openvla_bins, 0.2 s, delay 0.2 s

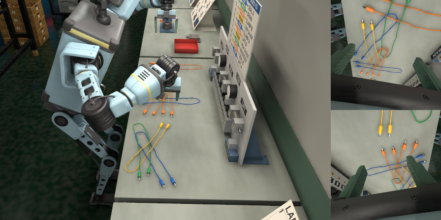R 8 -56 1260, 0 51 86, -100 -6 3, 75. L 3 -484 1753, -2 96 29, 100 2 2, 110. Base. Camera 912, 2 -80 -60

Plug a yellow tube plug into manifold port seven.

122 151 154 136 144 138 88 128 128 128 128 128 128 255 128 128 128
